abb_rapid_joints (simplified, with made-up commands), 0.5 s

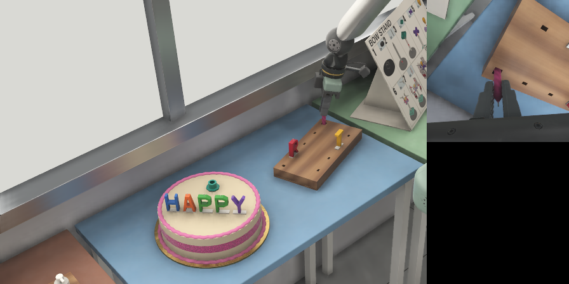R joints 13 37 23 113 -14 24 -33, 537 84 859, 13 16 -98, -77 64 0, 11. Torso joints 523. Camera -624 1233 1882, 69 -45 -56, -60 -80 -10
MoveAbsJ [12.8,37.2,23.4,113.2,-13.9,24.2,-32.5], v10, fine, tool0;
g_MoveTo 10.9;
Set_torso [522.7];

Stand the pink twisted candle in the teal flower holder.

MoveAbsJ [12.0,30.5,26.6,112.2,-10.9,31.5,-30.8], v150, fine, tool0;
g_MoveTo 8.6;
